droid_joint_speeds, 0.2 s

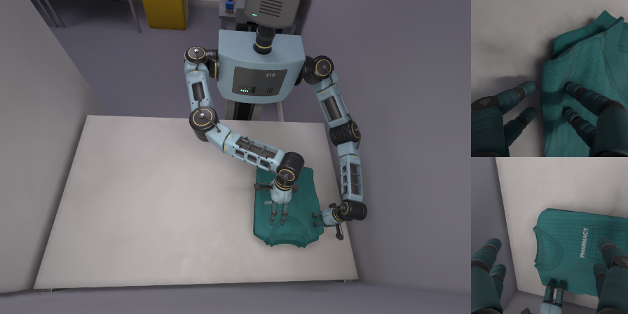R joints 89 -3 -78 60 69 -92 -119, 569 59 251, 26 0 -97, -97 0 -26, 112, tips 19 -66 131, 19 66 131, -19 66 131, -19 -66 131. L joints 58 32 -49 51 -119 88 -81, 594 312 61, 0 -11 -99, 0 -99 11, 33, tips 18 25 131, 19 -24 131, -19 -25 131, -19 24 131. Torso joints 730. Base. Camera 767 -158 1056, -43 9 -90, 1 100 9

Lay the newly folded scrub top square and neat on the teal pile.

[0.00, 0.00, 0.00, 0.00, 0.00, 0.00, 0.00, 0.00, 0.000, 0.000, 0.000, 0.000, 0.000, 0.000, 0.000, 0.000, 0.000, 0.000, 0.000, 0.000, 0.00, -0.01, 0.00, -0.03, 0.00, -0.01, -0.02, 0.73, 0.000, -0.017, -0.001, 0.000, 0.011, 0.001, 0.000, 0.007, 0.000, 0.000, -0.012, 0.003, 0.000, 0.000, 0.000, 0.00]
